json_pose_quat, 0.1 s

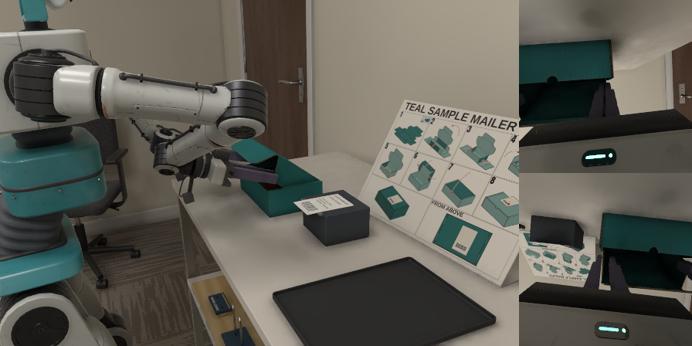R 514 -135 105, 93 -18 -33, 20 98 4, 18. L 565 60 97, 94 -13 -31, 12 99 -7, 2. Base. Camera -4 -996 462, 47 82 -33, 86 -51 -5
{"right": {"position": [0.514, -0.135, 0.105], "rotation": [0.579, 0.095, 0.809, -0.043], "gripper": 0.018}, "left": {"position": [0.565, 0.060, 0.097], "rotation": [0.582, 0.028, 0.810, -0.063], "gripper": 0.002}, "base": [0.000, 0.000, 0.000]}

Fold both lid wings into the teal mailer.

{"right": {"position": [0.493, -0.144, 0.114], "rotation": [0.564, 0.056, 0.823, -0.039]}, "left": {"rotation": [0.585, 0.027, 0.808, -0.062], "gripper": 0.000}}
